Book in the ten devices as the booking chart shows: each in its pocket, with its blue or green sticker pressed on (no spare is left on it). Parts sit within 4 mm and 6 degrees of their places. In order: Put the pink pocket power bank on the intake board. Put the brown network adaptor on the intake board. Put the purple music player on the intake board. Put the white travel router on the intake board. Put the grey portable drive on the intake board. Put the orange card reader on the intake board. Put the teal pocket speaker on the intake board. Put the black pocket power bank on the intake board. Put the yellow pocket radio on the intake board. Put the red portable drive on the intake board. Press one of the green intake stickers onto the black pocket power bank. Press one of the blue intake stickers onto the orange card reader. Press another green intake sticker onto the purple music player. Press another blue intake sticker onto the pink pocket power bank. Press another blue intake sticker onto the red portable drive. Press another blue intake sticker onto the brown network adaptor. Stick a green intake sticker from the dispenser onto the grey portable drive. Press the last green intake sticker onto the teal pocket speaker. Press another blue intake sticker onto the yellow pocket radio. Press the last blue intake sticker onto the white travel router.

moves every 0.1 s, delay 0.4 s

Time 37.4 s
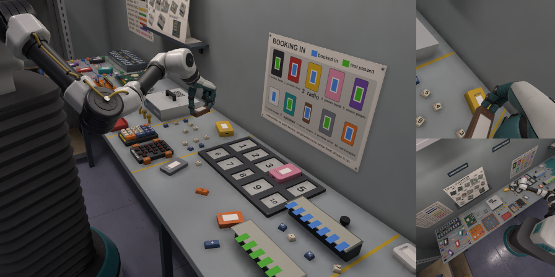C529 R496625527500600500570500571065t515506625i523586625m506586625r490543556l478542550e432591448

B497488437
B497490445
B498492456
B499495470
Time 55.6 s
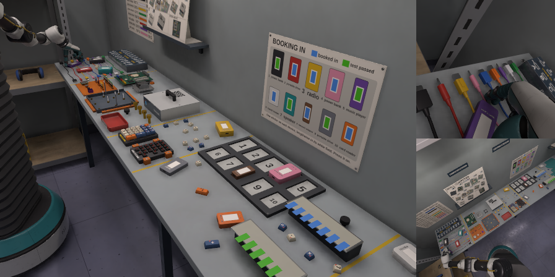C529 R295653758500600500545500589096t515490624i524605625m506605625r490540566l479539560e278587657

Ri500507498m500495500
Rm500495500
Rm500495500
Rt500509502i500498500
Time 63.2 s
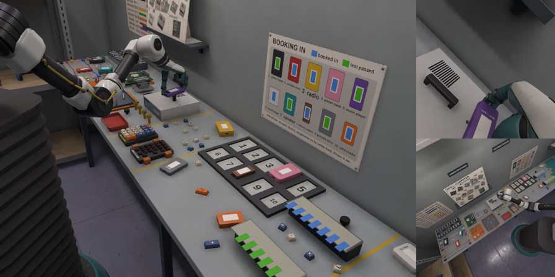C529 R468625575500600500574500568084t515497625i523596627m506595625r490543556l478542551e412605493

B478461489
B478459488
B477458488
B476457488
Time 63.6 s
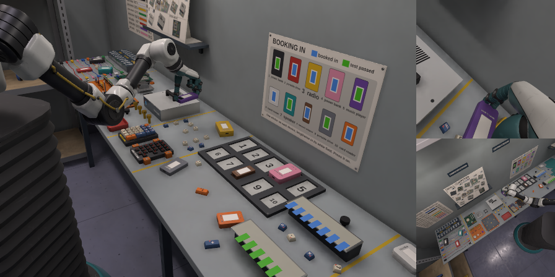C529 R483625559500600500576500565084t515497625i523596627m506595625r490543556l478542551e425605479

B476457488
B476457487
B476457487
B475456487
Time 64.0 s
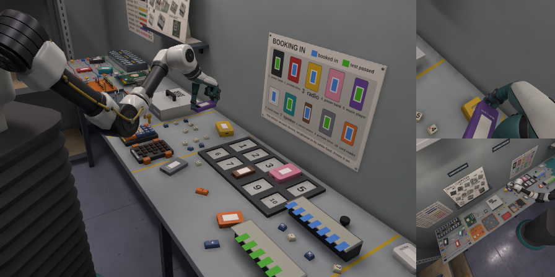C529 R500625539500600500578500563084t515497625i523596627m506595625r490543556l478542551e439605461

B476457488
B476457488
B477459488
B478460488
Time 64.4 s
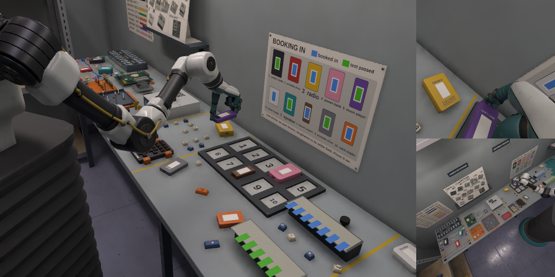C529 R518625517500600500580500559084t515497625i523596627m506595625r490543556l478542551e454605441

B478461489
B479462489
B481465490
B482467491
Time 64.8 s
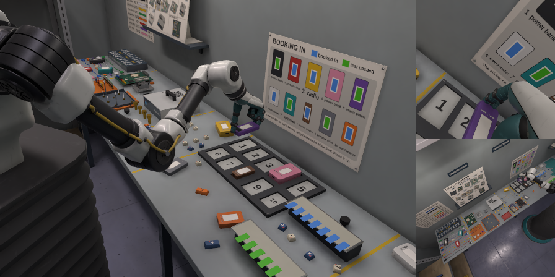C529 R535625494500600500583500556084t515497625i523596627m506595625r490543556l478542551e468605421

Rt501543499 B482469491
B484472491
B486474492
B487476494
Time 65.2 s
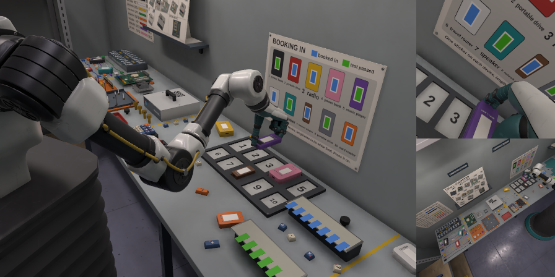C529 R549625474500600500584500554084t515497625i523596627m506595625r490543556l478542551e480605404

B489480495
B491483495
B492486495
B494489497
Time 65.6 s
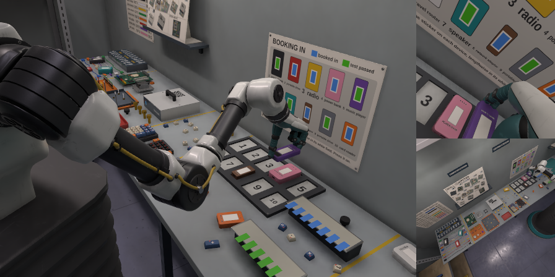C529 R559625458500600500586500551084t515497625i523596627m506595625r490543556l478542551e488605389

B496492498
B498496499
hold
hold
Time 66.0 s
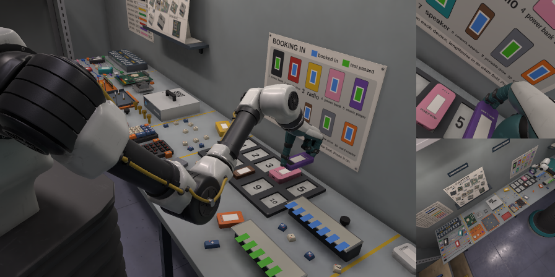C529 R565625448500600500587500550084t515497625i523596627m506595625r490543556l478542551e493605380

hold
hold
hold
R505508507497499496500
